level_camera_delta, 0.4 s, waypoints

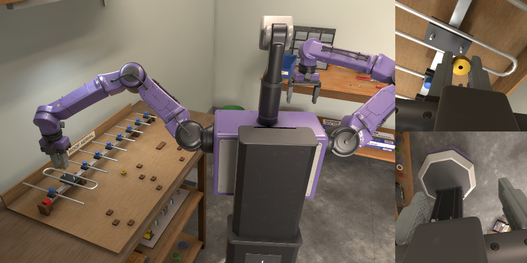R 427 559 1168, 0 100 0, 100 0 -7, 94. L -534 728 954, 0 100 0, -99 0 15, 24. Base. Camera 859, 0 52 85, 100 1 0

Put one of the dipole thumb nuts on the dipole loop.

R499500501 L500512501500501500476 B500500500
